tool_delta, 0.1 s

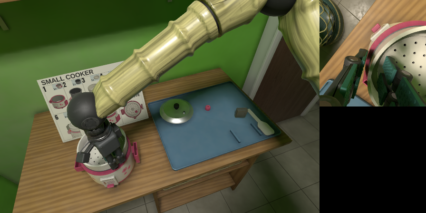R -179 523 273, 1 100 1, -67 0 74, 28. Base. Camera 1531, -4 73 68, 100 6 0

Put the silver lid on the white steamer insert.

R498501479500500501524 B500500500
